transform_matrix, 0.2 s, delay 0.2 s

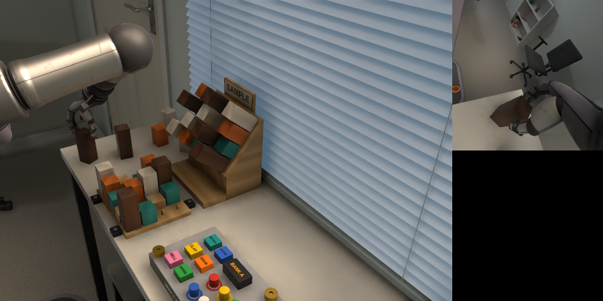R 316 153 814, 0 0 -100, -47 88 0, 49, tips 13 8 104, 20 70 105, 5 70 105, -8 33 55. Base. Camera 49 -951 1390, 48 71 -51, 83 -56 0
matrix: -0.883 -0.469 -0.003 0.316 -0.469 0.883 0.001 0.153 0.002 0.002 -1.000 0.814; gripper: 0.049; thumb: 0.013 0.008 0.104; index: 0.020 0.070 0.105; middle: 0.005 0.070 0.105; ring: -0.008 0.033 0.055
base: 0.000 0.000 0.000

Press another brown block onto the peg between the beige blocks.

matrix: -0.884 -0.468 0.003 0.316 -0.468 0.884 0.004 0.153 -0.005 0.002 -1.000 0.803; gripper: 0.036; thumb: 0.013 0.015 0.104; index: 0.020 0.062 0.105; middle: 0.005 0.062 0.105
